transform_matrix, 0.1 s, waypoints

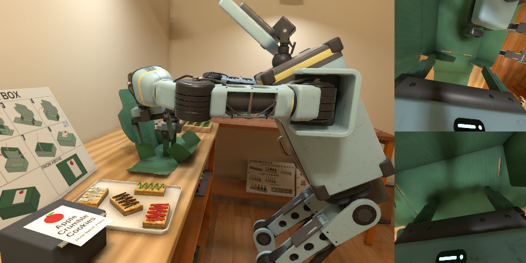R 539 -14 14, 0 0 -100, -1 -100 0, 109. L 559 121 95, -22 -14 -96, -97 3 22, 110. Base. Camera 287 994 326, 13 -97 -22, -99 -15 5
right matrix: 1.000 -0.011 0.003 0.539 -0.011 -1.000 -0.001 -0.014 0.004 0.001 -1.000 0.014; gripper: 0.109
left matrix: 0.006 -0.975 -0.223 0.559 -0.989 0.027 -0.143 0.121 0.145 0.221 -0.964 0.095; gripper: 0.110
base: 0.000 0.000 0.000

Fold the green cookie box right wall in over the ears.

right matrix: 1.000 -0.013 -0.002 0.538 -0.013 -1.000 -0.010 -0.015 -0.002 0.010 -1.000 0.005; gripper: 0.110
left matrix: 0.011 -0.972 -0.235 0.550 -0.989 0.025 -0.147 0.122 0.149 0.233 -0.961 0.093
